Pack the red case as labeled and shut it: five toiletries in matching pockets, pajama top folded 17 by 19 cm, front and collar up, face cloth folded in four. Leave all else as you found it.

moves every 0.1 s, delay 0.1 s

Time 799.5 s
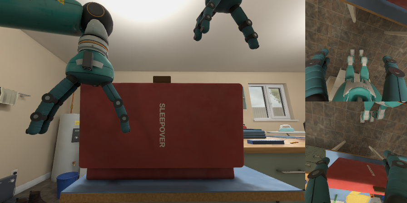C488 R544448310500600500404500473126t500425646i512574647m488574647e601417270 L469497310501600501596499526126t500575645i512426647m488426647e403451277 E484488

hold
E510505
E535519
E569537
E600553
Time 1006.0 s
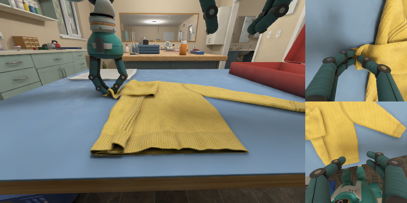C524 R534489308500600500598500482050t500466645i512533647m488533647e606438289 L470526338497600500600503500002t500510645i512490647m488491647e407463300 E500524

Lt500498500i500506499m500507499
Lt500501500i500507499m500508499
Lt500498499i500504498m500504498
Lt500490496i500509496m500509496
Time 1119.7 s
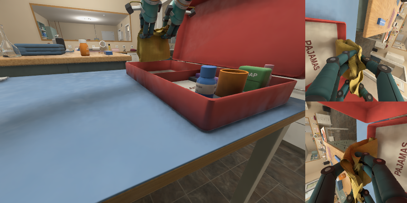C524 R516485415470560574526580446001t500486646i512504647m488505648e570449306 L492485402478560577470421553001t500513646i512494648m488494648e451444305 E500524

R499514503 L500514502
R500514502500500499500 L500514502501501500500
R500514502 L500514502
R499513502 L500514501500500499500
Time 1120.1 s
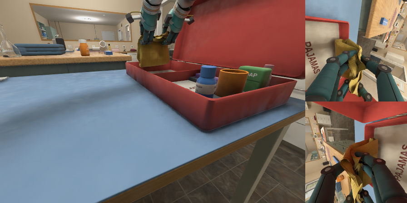C524 R516490416470560574527580446001t500486646i512504647m488505648e568452307 L492490403479559578470420552001t500513646i512494648m488494648e451446306 E500524

R499513501 L500513501
R501512500 L500512500
R501511499 L501510499
R501509498499500499500 L501509497499500499500
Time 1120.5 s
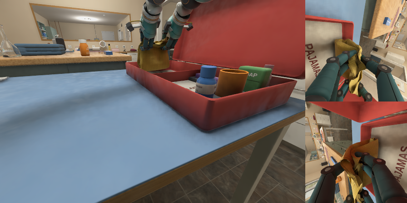C524 R515496416471560574527580446001t500486646i512504647m488505648e568455307 L491496404479559578469421552001t500513646i512494648m488494648e451449307 E500524

R502508496498500499500 L501508496498500499500
R502508495498501499500 L502508495497500499500
R504508494497501499500 L503508493497500499500
R503507492497500499500 L503507492497500499500
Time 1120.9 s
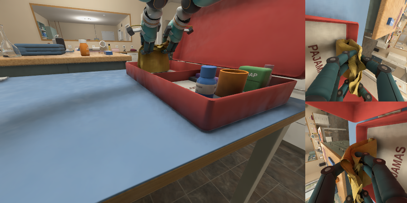C524 R516500415472563573528578444001t500486646i512504647m488505648e569456307 L492500402480562576468423555001t500513646i512494648m488494648e451451307 E500524

R504506491496500498500 L503506491497500498500
R505506490496500498500 L504506490496501498500
R504506489496500498500 L504506489496501498500
R505507488496500498500 L505507489496500498500
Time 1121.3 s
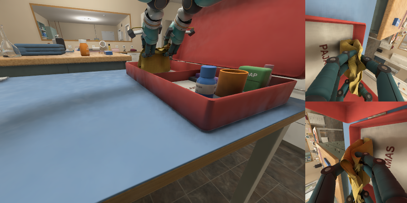C524 R518503411474567569530574440001t500486646i512504647m488505648e572455307 L494503398482566573466426559001t500513646i512494648m488494648e449450307 E500524

R505506489496500498500 L505507489496500498500
R505507490496500499500 L505507489496500499500
R504508490496500499500 L504508490496500499500
R504510490496500498500 L504510490496500498500
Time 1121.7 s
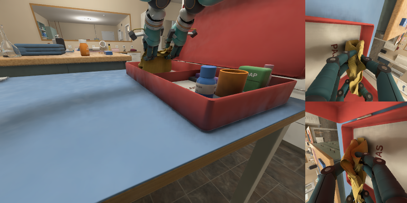C524 R520506406475571566532570436001t500486646i512504647m488505648e575454306 L496506393484570569465430562001t500513646i512494648m488494648e448451307 E500524

R504511490496500498500 L504510490496500498500
R504511490496500498500 L504511490496501498500
R505512490496501498500 L504512490496501498500
R505512490496501499500 L504512491496500498500e500501500
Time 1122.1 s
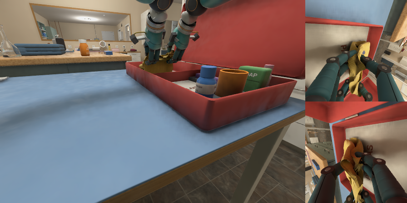C524 R522511402477576561534565432001t500486646i512504647m488505648e577454306 L498510389486575565464435567001t500513646i512494648m488494648e447452307 E500524

R504511491496500499500 L504511491496500499500
R503510492496500498500 L504510492497500499500
R502509493497500498500 L503509493497500499500
R502508495498500499500 L502507495497501499500
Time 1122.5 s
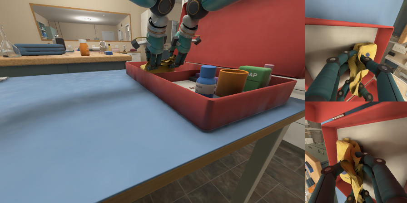C524 R524516398480580557535560428001t500486646i512504647m488505648e579454305 L500516385488579561462440570001t500513646i512494648m488494648e447453307 E500524

R502506496498500500500 L501505496498501499500
R501504497498500500500 L501504497499500499500
R501502498 L501503498499500499500
R501502499499500499500
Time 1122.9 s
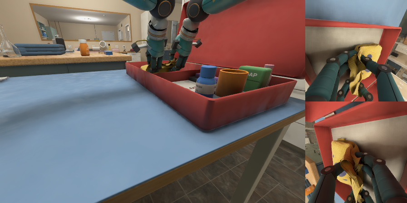C524 R524518396480581555535558427001t500486646i512504647m488505648e579455305 L500518383489580559462442572001t500513646i512494648m488494648e447454308 E500524

L500501499499500500500
hold
hold
hold
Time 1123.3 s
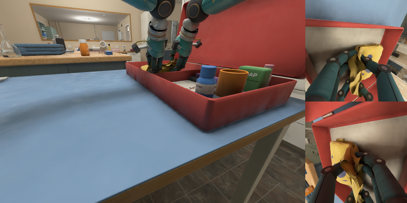C524 R525519396481582554536557426001t500486646i512504647m488505648e579455305 L501519383490581558462443573001t500513646i512494648m488494648e447454308 E500524

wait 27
R499500500t500524488i500484491m500482490 Lt500478489i500518490m500518491
R499499500501501501500t500511494i500498496m500496495e499495500 L500500500500499500500t500491495i500504495m500504495
Rt500495498i500513499m500512498 Lt500506499i500489498m500489498
R500500499500500500500t500489500i500518500m500517499 Lt500512500i500484499m500484499
R500501499t500487500i500518500m500518499 Lt500514501i500483500m500483500
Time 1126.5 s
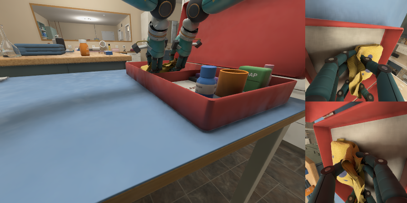C524 R524518396481581555535558426007t500486645i512510646m488510646e579454305 L501519383489581558461443572007t500514644i512489646m488489646e447454308 E500524

Ri500512501m500512500 Li500489500m500489500
R501499499499500500500t500497500i500504500m500505500 L500499499t500503500i500496500m500496500
R501498497498500499500m500500501 L501498497498500499500
R502497496497500498500i500499500 L502497496496501498500
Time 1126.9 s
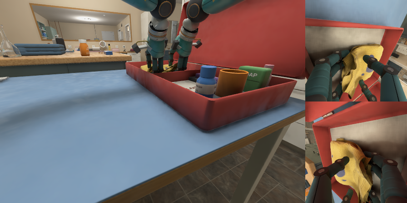C524 R525519395481582554535557426032t500475645i512524647m488524646e579454305 L501519382489581558461443573032t500525645i512477646m488476646e447454308 E500524

R502496495495500498500 L502496495495501498500t500499500m500501500
R503495494494500497500m500499500 L502496494495500497500
R503495493494500497500 L503495493494500497500
R503496492494500497500 L503495492494501498500
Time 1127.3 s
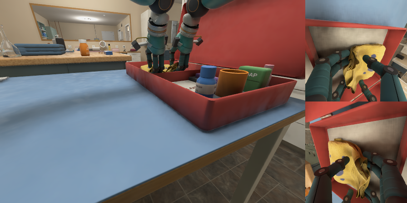C524 R526517393484586548537550422031t500476645i512523647m488523647e578452305 L502517380493586551460450577030t500524645i512477646m488477646e446453307 E500524

R503496492494500498500 L503495493495501498500
R503495493495500498500 L503495493496500498500
R504495493496501498500 L503495493496500498500
R504495492497501498500 L504496491496500498500
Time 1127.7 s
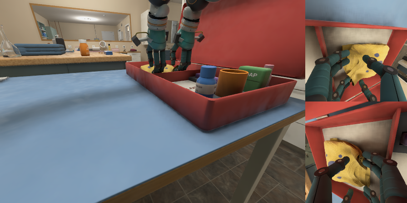C524 R527515389486590541539543418031t500476645i512523647m488523647e577451305 L503515377496589546459457580030t500524645i512477646m488477646e445452307 E500524

R504495491497500498500 L504496491497500499500
R504495491497500499500 L504495491497500499500
R504495492497500499500 L504494492497501499500
R503494493497500499500 L503494493497501499500
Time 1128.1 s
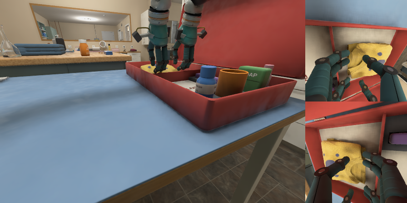C524 R529513385489592537539538416031t500476645i512523647m488523647e579448304 L505513373498591541458462583030t500524645i512477646m488477646e444451307 E500524

R501493494497500499500 L502494495497500498500
R501491496497500499500 L501492496497500498500
R501490497497500498500 L501490497497500499500
R500489497497500499500 L500488497497500499500
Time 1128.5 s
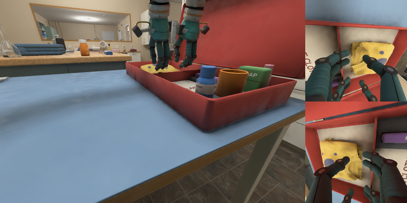C524 R530509383490594533540534415031t500476645i512523647m488523647e579446304 L506510370501593537458467585030t500524645i512477646m488477646e444449307 E500524

R499487497497500499500 L500487497496500499500
R499486498497500499500 L499485498497500500500
R499485498497500499500 L499485497497500500500
R500486498497500500500 L498486498497500500500
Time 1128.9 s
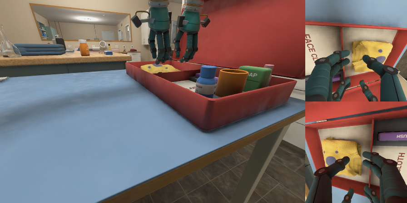C524 R529504381492596528540529413031t500476645i512523647m488523647e577443304 L506504369501595532458471586030t500524645i512477646m488477646e444446307 E500524

R498486498497500500500 L498486499497500500500
R498486500 L499486500498500499500
R497487500498500500500 L498487500498500499500
R497488501498500500500 L497488501498500500500
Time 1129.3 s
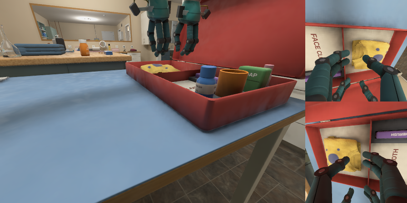C524 R529498381492596525540526412031t500476645i512523647m488523647e574441304 L505498368502596529458475587030t500524645i512477646m488477646e444444306 E500524

R497487503498500499500 L497488502498500501500
R497487503498500500500 L497487502
R496487503498500500500 L496487503498500500500
R496487504 L495487504
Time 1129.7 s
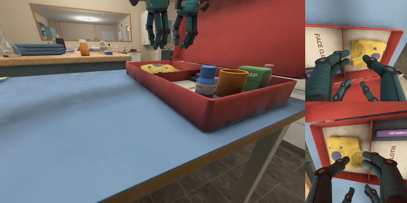C524 R528492382492597522540523412031t500476645i512523647m488523647e569440305 L503492369502597526458477588030t500524645i512477646m488477646e446442305 E500524

R495488505499500500500 L496488505498500500500
R495488505499500501500 L495488506499500501500
R496488505499500501500 L496489505499500501500
R497492503 L497493503
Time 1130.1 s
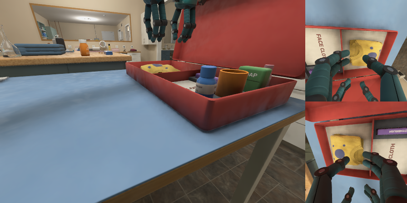C524 R526488383491598520541522411031t500476645i512523647m488523647e563440305 L502488371501597524458479588030t500524645i512477646m488477646e448441305 E500524

hold
hold
L500500500
hold
hold
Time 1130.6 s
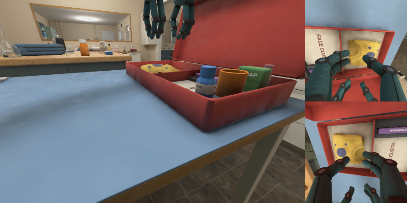C524 R525486384491598520541522411031t500476645i512523647m488523647e560440305 L501486371501597523458479588030t500524645i512477646m488477646e449440305 E500524

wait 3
B500501501
B499504502
L499500500 B498508504
R499500500 B498512506
B497516509
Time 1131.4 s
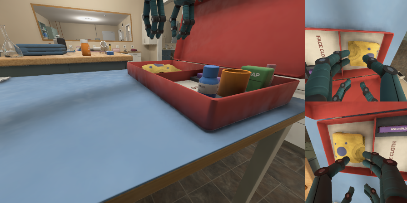C524 R525486384491598520540522411031t500476645i512523647m488523647e559440305 L501486371501597523458479588030t500524645i512477646m488477646e448440305 E500524

B496520511
B495523512
B495526514
B494530516
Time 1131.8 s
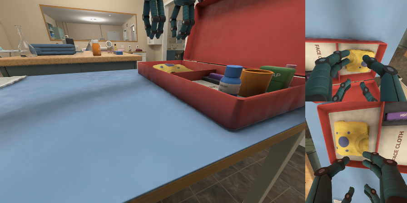C524 R525486384491598520541522411031t500476645i512523647m488523647e560440305 L501486371501597523458479588030t500524645i512477646m488477646e449440305 E500524

B494532517
B493534518
B492536519
B492537520
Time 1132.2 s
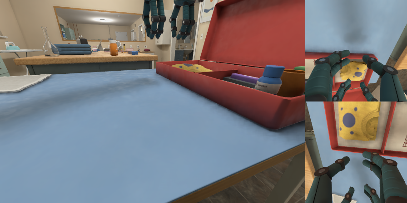C524 R525486384491598520541522411031t500476645i512523647m488523647e557440305 L501486371501597523458479588030t500524645i512477646m488477646e446440304 E500524

B492537521
B492538521
B492538520
B493537520
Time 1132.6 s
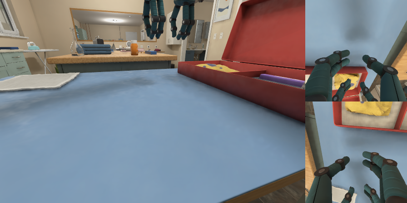C524 R525486384491598520541522411031t500476645i512523647m488523647e557440305 L501486371501597523458479588030t500524645i512477646m488477646e446440304 E500524

B493536520
B493535519
B493533517
B494531516
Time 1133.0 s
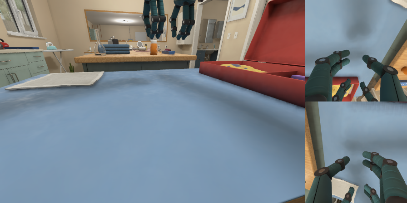C524 R525486384491598520541522411031t500476645i512523647m488523647e557440305 L501486371501597523458479588030t500524645i512477646m488477646e447440304 E500524

B494528515
B495524514
B496521512
B497518510
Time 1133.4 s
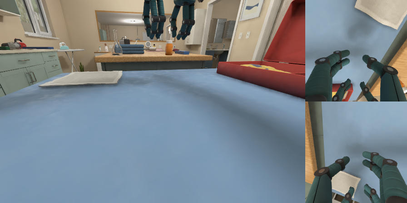C524 R525486384491598520541522411031t500476645i512523647m488523647e558440305 L501486371501597523458479588030t500524645i512477646m488477646e447440304 E500524

B497514507
B498510505
B499506503
hold
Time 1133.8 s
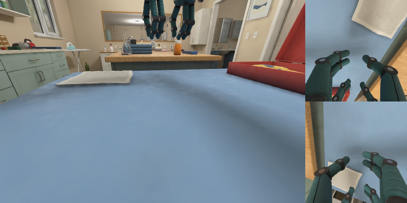C524 R525486384491598520541522411031t500476645i512523647m488523647e560440305 L501486371501597523458479588030t500524645i512477646m488477646e449440305 E500524

hold
B499501501
B499503502
B499504502
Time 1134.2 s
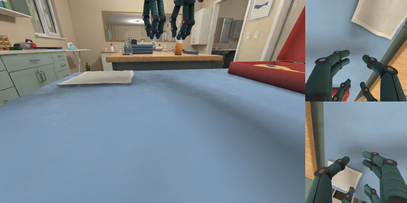C524 R525486384491598520540522411031t500476645i512523647m488523647e559440305 L501486371501597523458479588030t500524645i512477646m488477646e448440305 E500524

B499505502
B499505503
B499506503
B499506503
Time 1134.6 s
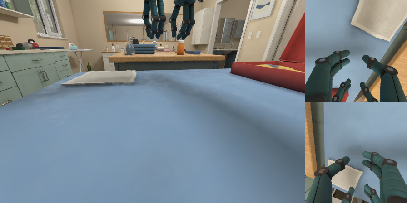C524 R525486384491598520541522411031t500476645i512523647m488523647e559440305 L501486371501597523458479588030t500524645i512477646m488477646e448440305 E500524

B499507504
B499508505
B498509505
B498509504
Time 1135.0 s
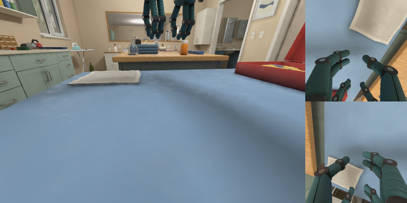C524 R525486384491598520541522411031t500476645i512523647m488523647e559440305 L501486371501597523458479588030t500524645i512477646m488477646e448440305 E500524

B498509505
B498510505
B498510506
B498511506
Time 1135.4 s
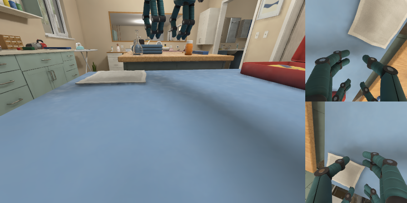C524 R525486384491598520541522411031t500476645i512523647m488523647e560440305 L501486371501597523458479588030t500524645i512477646m488477646e449440305 E500524

B498511506
B498511505
B498510505
B498510506
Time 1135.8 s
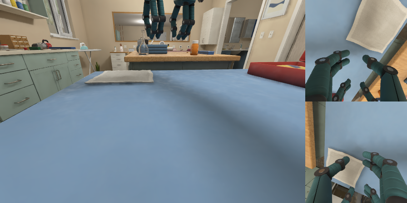C524 R525486384491598520541522411031t500476645i512523647m488523647e559440305 L501486371501597523458479588030t500524645i512477646m488477646e448440305 E500524

B498510506
B498510505
B498510505
B498509505
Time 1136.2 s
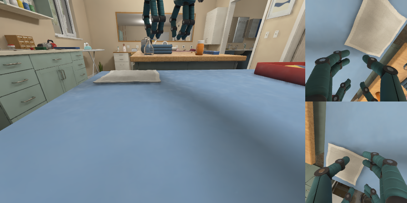C524 R525486384491598520541522411031t500476645i512523647m488523647e559440305 L501486371501597523458479588030t500524645i512477646m488477646e448440305 E500524

B499509505
B499508504
B499508504
B498507504
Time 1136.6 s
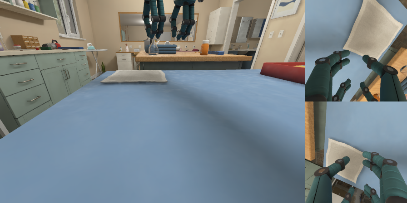C524 R525486384491598520541522411031t500476645i512523647m488523647e559440305 L501486371501597523458479588030t500524645i512477646m488477646e448440305 E500524

L500499500 B498506503
B499505503
B500504503
B500504502
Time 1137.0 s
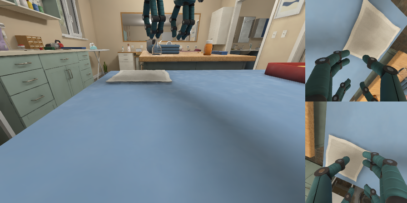C524 R525486384491598520541522411031t500476645i512523647m488523647e559440305 L501485372501597523458479588030t500524645i512477646m488477646e449440305 E500524

hold
B499502501
hold
hold
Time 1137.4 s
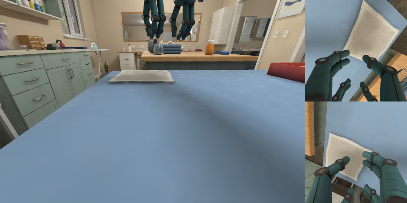C524 R525486384491598520541522411031t500476645i512523647m488523647e560440305 L501485372501597523458479588030t500524645i512477646m488477646e449440305 E500524

hold
hold
hold
hold
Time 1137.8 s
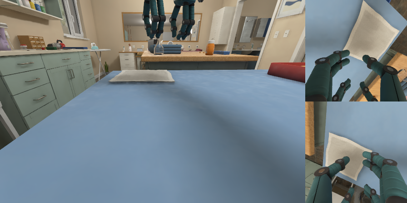C524 R525486384491598520541522411031t500476645i512523647m488523647e560440305 L501485372501597523458479588030t500524645i512477646m488477646e449440305 E500524

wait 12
Rt500499500i500501500m500501500 Lt500501500i500499500m500499500
R499502500500501500500t500491500i500509500m500509500 L498502501500501500500t500510500i500490500m500490500
R498505500500502500500t500488500i500512500m500512500 L494504502t500512500i500488500m500488500
R496509499501503500500 L489508503500503501500t500511500i500489500
R494512499501505500500 L484511505501505501500
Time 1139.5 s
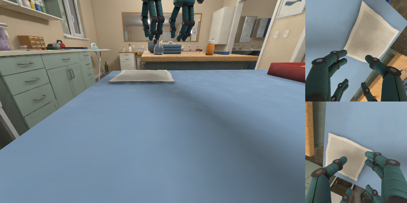C524 R524487384491598520539522410047t500467645i512531647m488531647e560440305 L499487372501597523459479589047t500533645i512468647m488468647e448440305 E500524

R493517499501507500500 L479515507501507501500
R490521499501509500500 L473519509500507502500
R490523498501510500500 L471521509500508502500
R489523498502510500500 L472520509501508502500
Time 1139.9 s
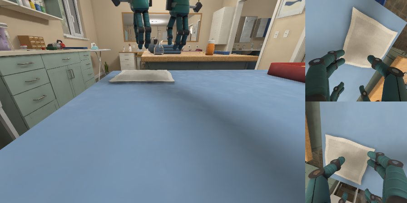C524 R520496383494597523526523406054t500464645i512535647m488535647e561443306 L488495376501597524471477593054t500537645i512465646m488465646e438445306 E500524

R490523498502509499500 L472520509501508502500
R490522498501509499500 L472520509501508502500
R491523499501509500500 L472520509501509502500
R492524499501508501500 L473521508501509502500
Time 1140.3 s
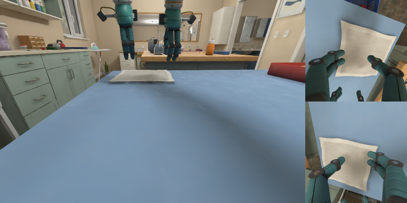C524 R516506383499597525513525404054t500464645i512535647m488535647e559447307 L475504380501597526483475595055t500537645i512465646m488465646e429449306 E500524

R494524499501507501500 L477525506500508502500
R496523500500506501500 L483527504500507503500
R498521500500504501500 L489526502500506503500
R499516500500503501500 L494522500500505502500
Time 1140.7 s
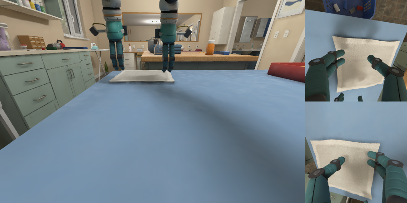C524 R514516383500597526504526403054t500464645i512535647m488535647e557452307 L467515382500597526495474597055t500537645i512465646m488465646e425455306 E500524

R499511499500502501500 L497515500500503501500
R499506500500502500500 L498509500500502501500
R500502500500501500500 L499504500
R500501500
